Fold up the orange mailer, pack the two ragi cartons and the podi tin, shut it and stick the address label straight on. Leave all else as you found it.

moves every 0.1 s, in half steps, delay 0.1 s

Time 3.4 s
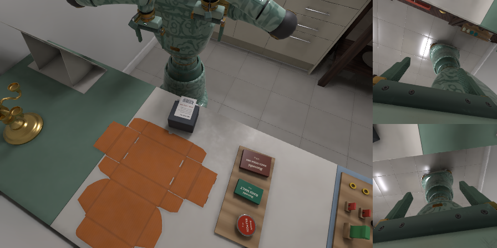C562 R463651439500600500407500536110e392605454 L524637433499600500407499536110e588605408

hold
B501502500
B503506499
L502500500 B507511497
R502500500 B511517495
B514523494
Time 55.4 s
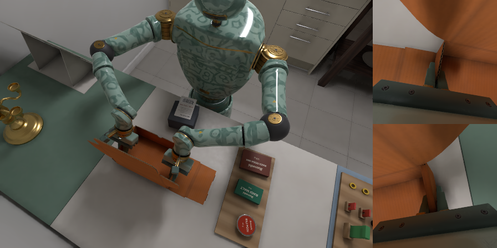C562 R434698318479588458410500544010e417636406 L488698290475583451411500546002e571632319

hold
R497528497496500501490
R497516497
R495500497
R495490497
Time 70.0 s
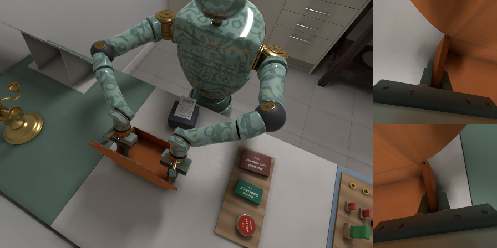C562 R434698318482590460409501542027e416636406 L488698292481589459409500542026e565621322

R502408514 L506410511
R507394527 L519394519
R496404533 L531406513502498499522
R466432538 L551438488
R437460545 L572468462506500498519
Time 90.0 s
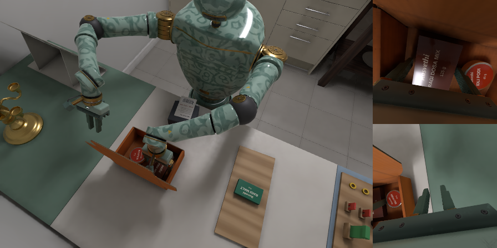C562 R411671335481588457409501542026e406626430 L474699306492598484410500544098e546624330

L506412506
L513398508500508500500
L521408508499518498500
L539430502499528498500
L555452495502534499500
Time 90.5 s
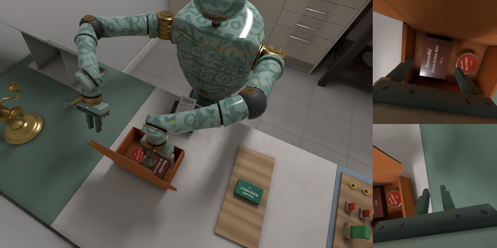C562 R411671335481588457409501542026e406626430 L477678307491598484414500552098e554612329

L569472486502536499500e580482474
L576488480502536499497
L576498480502536499497
L576500480500536500500
L576502480500536500500
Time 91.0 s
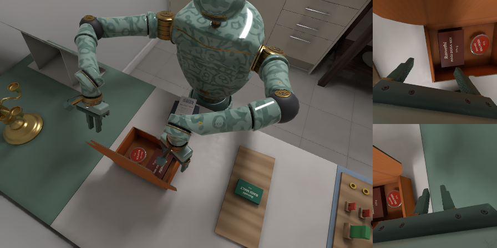C562 R411671335481588457409501542026e405626430 L495673303486598489436500576095e575611323

L577502478502536499500
L575502478502538499500
L575502478500536500500
L576502480499536498500
L574500481499536498500
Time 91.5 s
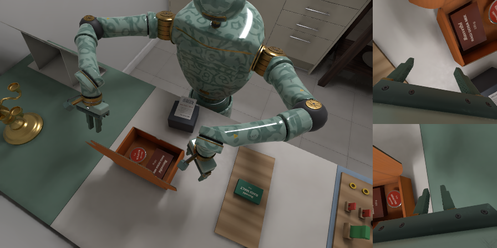C562 R411671335481588457409501542026e405626430 L515674297483598494464500593095e596617320

L573500479500536500500
L575502478500536500500
L575502478502536499500
L575500478502536499500e552514513
L575502478500536500500e549512514
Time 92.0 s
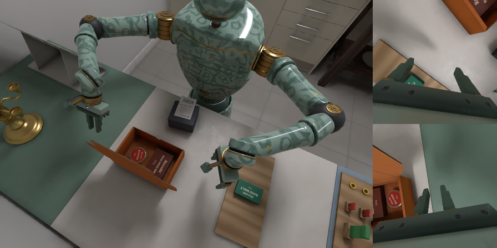C562 R411671335481588457409501542026e405626430 L535674292482598500497500600095e611623323

L575502478499536498500
L573504479500536500500
L572506477500536500500
L569512474500536500500
L567518472500534500500
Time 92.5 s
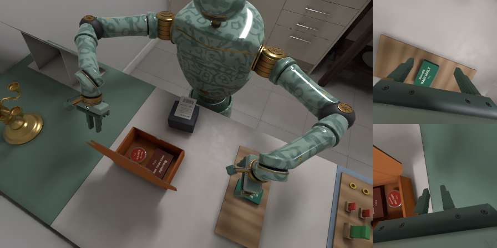C562 R411671335481588457409501542026e405626430 L554676286483598505530500595095e622627326

L557520475500524500500
L542516480499514498500
L522508489
L508502498
hold
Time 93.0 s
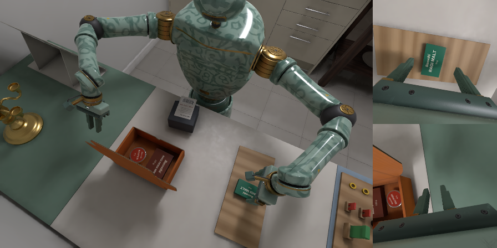C562 R411671335481588457409501542026e405626430 L565680280485598508545500589095e625630327

hold
L499528496
L496560493498498501500
L496572495
L500562500e497518497
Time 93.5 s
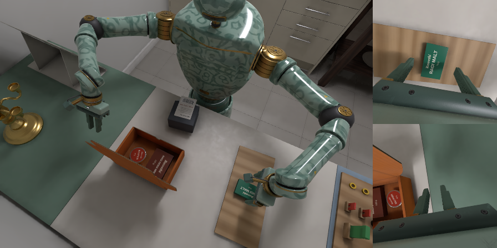C562 R411671335481588457409501542026e405626430 L565688280485599507544500590095e624634327

L501544502
L501528502500500500461
L501514502
L500506500
hold
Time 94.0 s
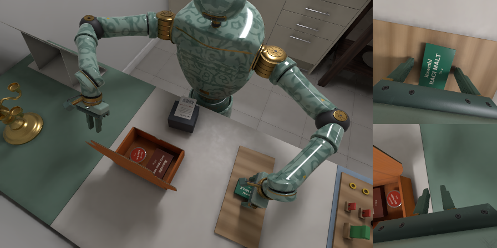C562 R411671335481588457409501542026e406626430 L565697280485599508544500590095e624636327

L501500502
hold
hold
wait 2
L492458502500496500500
L487420504500490500500
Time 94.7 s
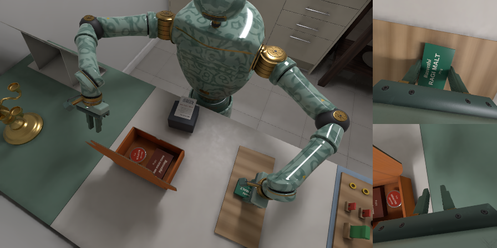C562 R411671335481588457409501542026e406626430 L565697280485599508543500590059e624635327

L479410507500480500500
L474424510500472500500
L460442513500466500500
L447458517500464500500
L437476520500464500500
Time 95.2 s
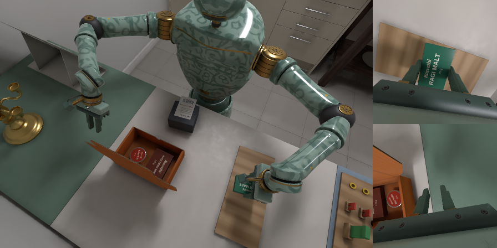C562 R411671335481588457409501542026e406626430 L557677282483599504522500598059e621627326

L431488522500464500500e467476489
L430494524500464500500
L432496524500466500500
L431498522500464500500
L431498522500464500500
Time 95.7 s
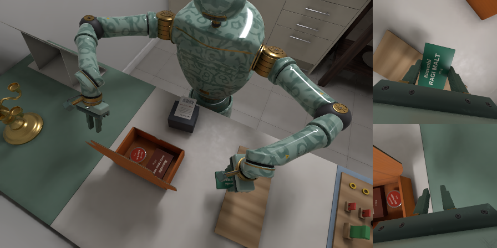C562 R411671335481588457409501542026e406625430 L539675287483599498490500599059e610622323

L430498523500464500500
L430498524500466500500
L431498522498466501500
L431498522499464503500
L431498522501464502500
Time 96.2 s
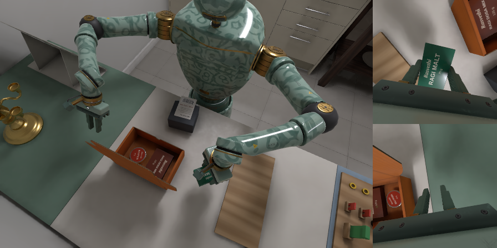C562 R411671335481588457409501542026e406625430 L520675293485599492458501591059e595618320

L431496522500464500500
L431498522500464500500e427474507
L430498523498464501500
L431498522498466501500
L431498522500466500500
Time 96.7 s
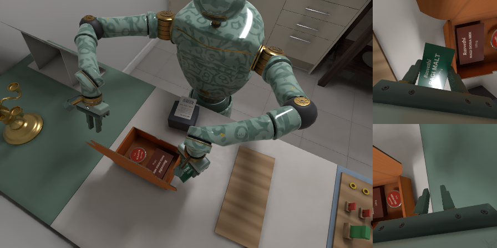C562 R411671335481588457409501542026e405626430 L501675298488599488431500572059e576612322

L431498522500464500500
L430500523498466501500
L428502523498468501500
L428502523499472503500
L435502519501484502500
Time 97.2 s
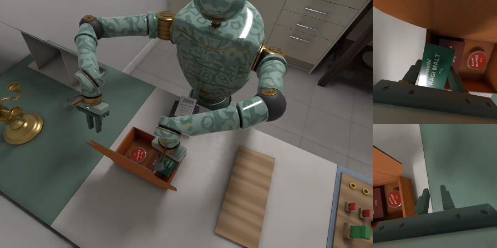C562 R411671335481588457409501542026e405626430 L482676304492599485412501548059e555612329

L450500514
L473500509
L493498504498500501500
L501498502
hold
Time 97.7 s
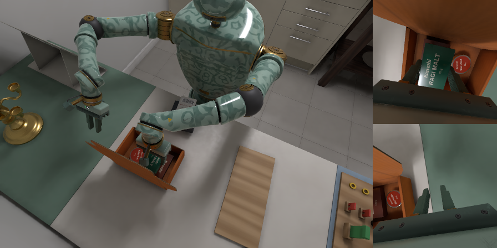C562 R411671335481588457409501542026e406626430 L474676306493599484410500543059e548614332

R506500498 L500504500
R529504480 L502536499
R554508464500502500500 L502570499
R541508472 L502574499e496530495
R516502491 L503554501e499522496
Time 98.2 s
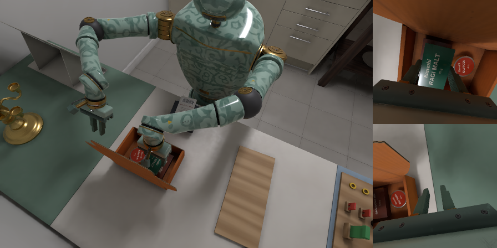C562 R418672330480588457409501543026e408625423 L474686306493599484410500544059e547619331

L499530504e501516497
L501518502e499512498
L500510500
L501504502500500500514
L501498502
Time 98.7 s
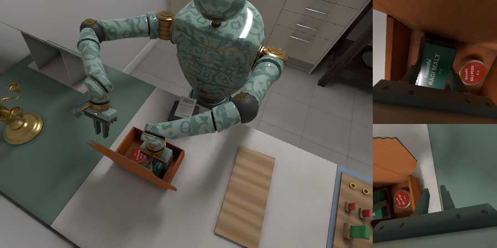C562 R418672330480588457410501543026e408625423 L473693306493598484410500543063e546622330

L503492501
L505462503496500501500
L508432506491500505500
L517416507486500509500
R508498498500500500503 L528422502480500511481
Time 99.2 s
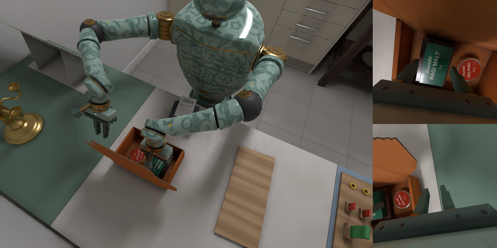C562 R418672330480588457410501543026e408625423 L474684307490598480410500544073e551613330

R531504480 L541446478476500512500
R557510463499502503504e524490450 L550476453476500512480e563466488
R573514452 L553500435476500512500
R571516452 L548512434478500509500
R540534466 L527534454485500507500
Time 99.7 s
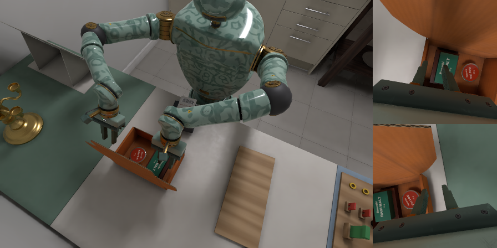C562 R430675322479588457410500543034e414624411 L486675297480590460410500544034e567606327

R510556478 L504558473
R492572482 L492574482
R490574482498500501490 L490574482500500500490
R494562489 L494560489
R499544498 L499544496
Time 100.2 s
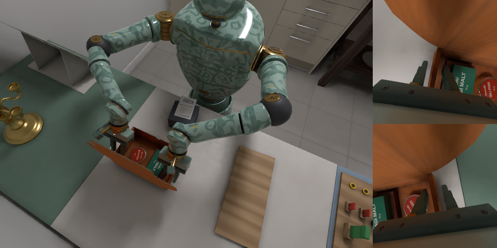C562 R432691316479588457410500544024e416634406 L487692289479587456410500544023e565617323

R501522502 L501522502
hold
R501498502
R501498502500500500483 L501498502500500500483
hold
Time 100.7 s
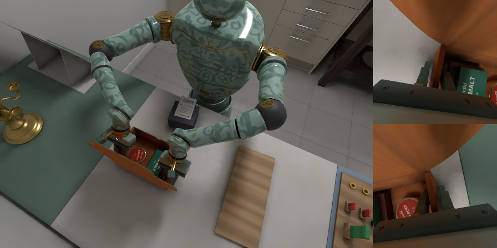C562 R432695316479587456410500544023e416635406 L487696289479587456410500544024e564619323

hold
hold
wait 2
R501494502 L500494500
R501482502e504494505 L501482502e504498501
R501466502e507490508 L501466502e511496503
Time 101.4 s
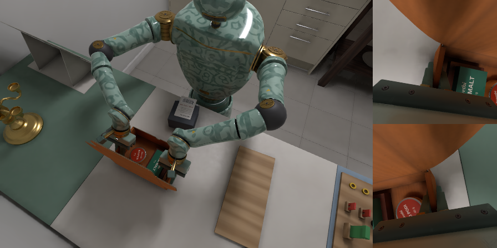C562 R432694315479587456410500544009e417635406 L486695289479587457410500544009e565619323

R501450504498500501500e509482510 L501452504498500501500e513490506
R503444503e511478509 L501444504e513486508
R501446502e513474508 L501446502e509482510
R503452501e515474508 L501452502e506480513
R503456501e516472505 L501456502e502478514
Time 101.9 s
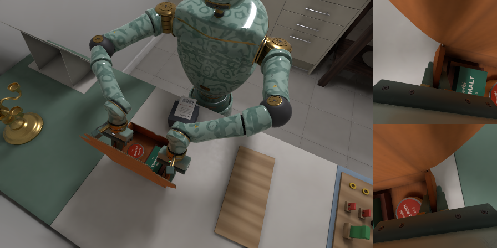C562 R432682316479587456410500544009e420629409 L486683289478587456410500544009e567615325

R501454502e516468505 L501454502e502476514
R501452502e514468506 L501454502e502476514
R501456502e514470506 L499458503e502478514
R502460499e516470505 L501458502e500478515
R503458501e516470505 L501456502e500478515
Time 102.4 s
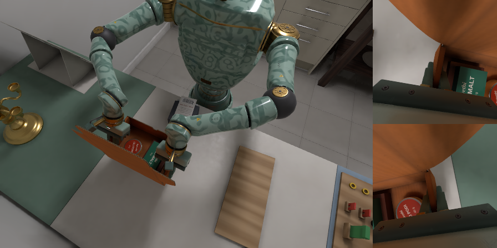C562 R432671316479587456410500544009e424621410 L487672289479587456410500544009e568609329

R503456501e516470505 L501456502e500478515
R503456501e518472503 L499458503e500480515
R500458500e518474503 L498458501e499482515
R500464500e518478503 L499462503e499486515
R503474501e520484502 L499472503e497494516
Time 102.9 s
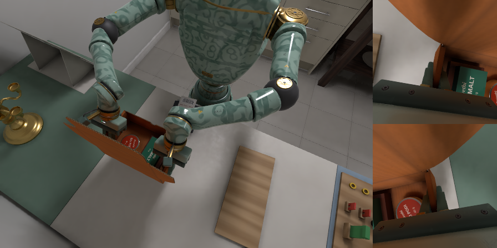C562 R432660316479587456410500544009e428614411 L487660289479587456410500543009e568604333

R503486501e516498499 L499486503e497508511
Re508508499 Le499514504
R502500499502500499500
R502496499
hold
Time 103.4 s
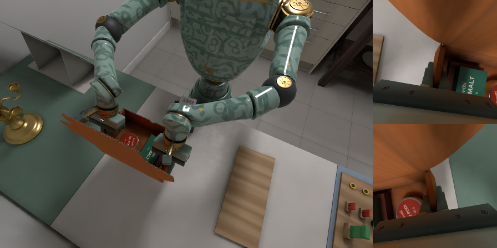C562 R432659315479588457410500544009e431614411 L487660289480588456410500543009e567606334

hold
B500496500
B500487500
R501496502499500498500 B501474500
B502461500
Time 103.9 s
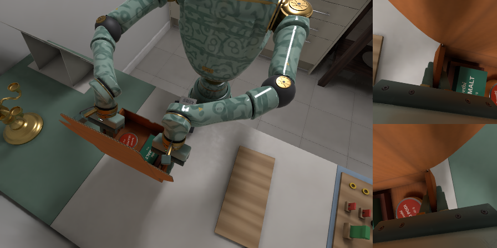C562 R429658317478588457410499544009e426614413 L484659290479588456410500543009e563606336

B502451500
L495496504 B501446501
B501444501
B502447500
B502451500
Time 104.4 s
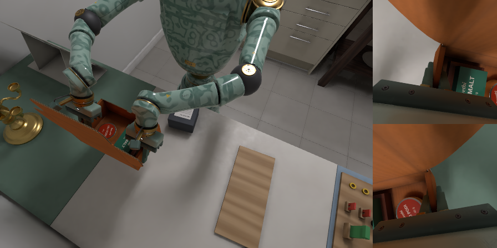C562 R402658330479587456410500544009e401614425 L457659304479587456410500543009e538606349

B501460500
B501471500
B501485500
R508496499
hold
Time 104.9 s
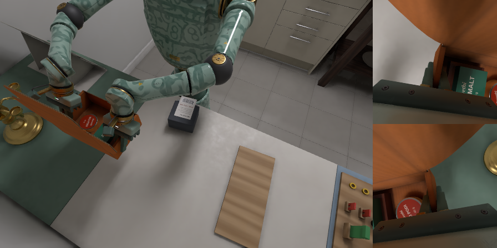C562 R390658335479587456410501544009e389614431 L445659309480587456410501543009e526606354

hold
hold
hold
hold
hold
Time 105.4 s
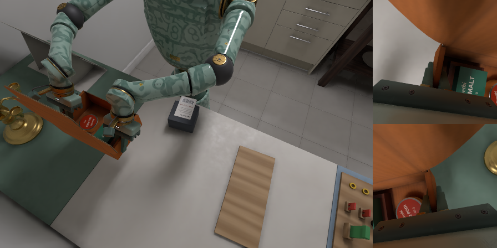C562 R391658335479587456410500544009e389614431 L446659309479587456410500543009e526606354

R512520517500500500500 L509520516
R521544533500502500500 L519544532500502500500
R530566549 L528566543
R537574556500502500500 L533574550500502500500
R538582559500502500500 L533584552500504500500
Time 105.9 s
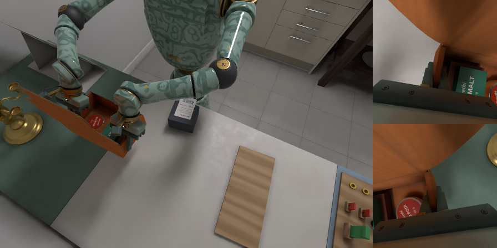C562 R396671344478587456411500545009e386621437 L451672317479587456410501544009e533612353

R534582554500502500500 L530582549
R529580545 L528580541
R521572533501500497500 L520572531502502499500e511534507
R516554522 L512556519e504524507
R509536514500500500500 L508538512e499518504
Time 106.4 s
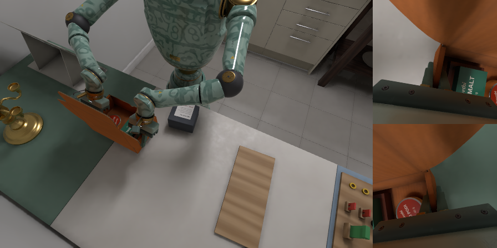C562 R402690353478587457412501547009e386631444 L456690325478587457411500546009e538622354

R504520507 L504522507e499512503
R503512503 L503512503
R500506500 L500506500
R500504500500500500517 L500504500500500500517
hold
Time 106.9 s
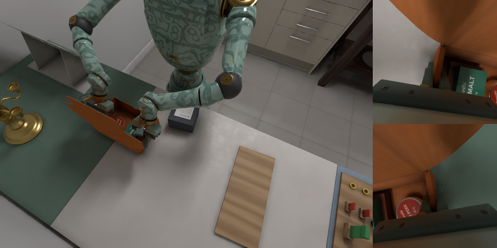C562 R403695354477587457412500547009e387634444 L457696326478587457411500546009e538624355

hold
hold
R501492502 L503492501
R506454511e485476505 L507454508
R508416518500498500500e473458508 L512416517500502500500
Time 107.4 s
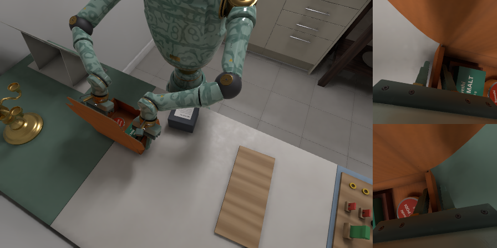C562 R403694355477587457412500547026e386632444 L457694326478587457411500546026e539622354

R509416520500486500500 L512414519499512498500
R505440517500472500500 L514436517499524498500
R500454515500464500500 L511454513499532498500
R498458513500464500500 L508462512497536499500
R494456513500464500500 L506464513497538499500
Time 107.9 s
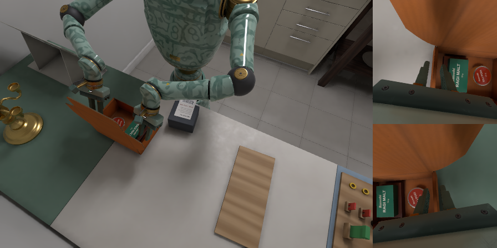C562 R404675359488587452403500525026e379624450 L460676331470587461423502564026e548613351

R488458510500462500503 L505464515497538499500
R485460507500462500500 L504466518497538499500
R483460505500462500500 L502466518497538499495
R482462504500462500500 L502468518499538498500
R480460502500462500503 L502468518499538498495
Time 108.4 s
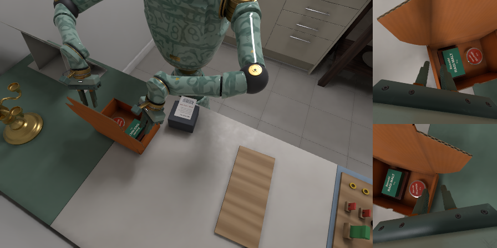C562 R401666361503587451400500494029e374618457 L461668335460587470447504585021e555609350

R480462502500462500500 L500468521497538499500
R478462503500462500500 L500468519497538497495
R478462503501462502500 L500468519497538499500e510478499
R480462502501462502504 L500466519497538499497e510480499
R480462502500462500500 L500468521497538499500e508486499
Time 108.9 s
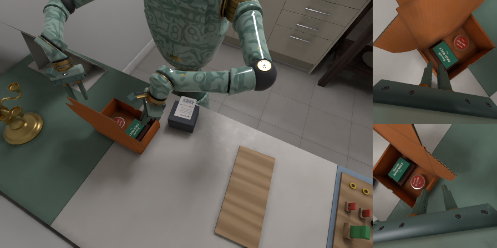C562 R395656362519587455408500461036e373614458 L461660339453587484479507598009e559605350

R480462502500462500500 L500468521497538499500
R479464500500462500500 L500468519497538499500
R479464498500462500504 L500468519499538498491
R477466493501462502500 L500468519499538498500
R474470485501462502500 L500468519497538499500
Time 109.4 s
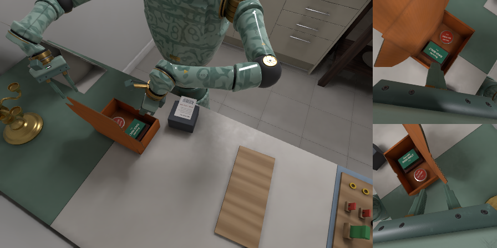C562 R390646362534587465427500432040e375610452 L461651345452588499514509599000e559602350

R478484476500462500500 L500466521497540499500
R483498468500464500500 L500470519497538497500
R488506470500472500500 L500476515497530499500
R493504479499482503500 L501482510499520498500
R497504490499490503500 L502490508500510500500
